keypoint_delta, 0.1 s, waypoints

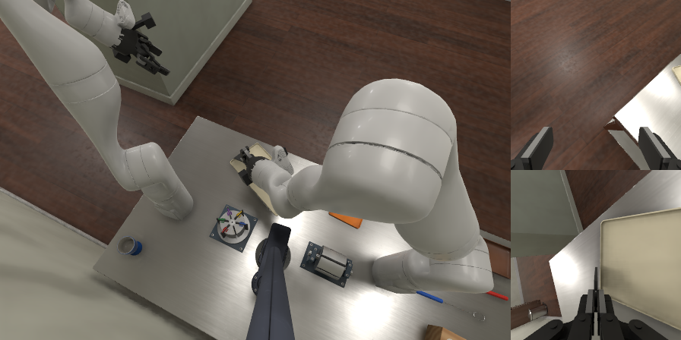R -27 722 369, -36 70 62, 45 71 -54, 3. L -287 577 635, 53 82 22, 41 -2 -91, 85. Camera 1644, 0 91 42, 100 0 0

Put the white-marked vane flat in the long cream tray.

R501511499502502497498496501 L500500500
